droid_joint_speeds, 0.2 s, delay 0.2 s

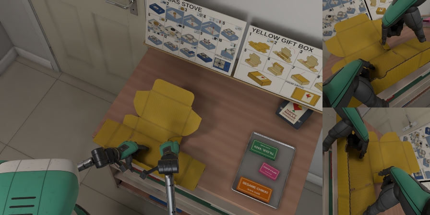R joints 19 28 -16 121 28 -82 -20, 493 -180 64, 21 -25 -95, 72 69 -3, 73, tips 15 -12 123, 15 109 123, 6 44 74, -10 40 66, -22 39 60. L joints 15 13 -41 115 2 -65 45, 446 -49 6, 7 -35 -93, -98 14 -13, 66, tips 16 8 123, 15 -103 124, 6 -44 75, -10 -40 66, -22 -39 59. Torso joints 242. Base. Camera -6 -404 1437, 44 23 -87, 45 -89 -2

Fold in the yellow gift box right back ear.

[-0.38, 0.23, 0.71, 0.24, 0.90, -0.36, -0.25, 0.25, 0.000, 0.000, 0.000, 0.000, 0.000, 0.000, 0.000, 0.000, 0.000, 0.000, 0.000, 0.000, 0.000, 0.000, 0.000, 0.00, 0.00, 0.00, 0.00, 0.00, 0.00, 0.00, 0.46, 0.000, 0.000, 0.000, 0.000, 0.000, 0.000, 0.000, 0.000, 0.000, 0.000, 0.000, 0.000, 0.000, 0.000, 0.000, 0.000, 0.000, 0.000, 0.00]
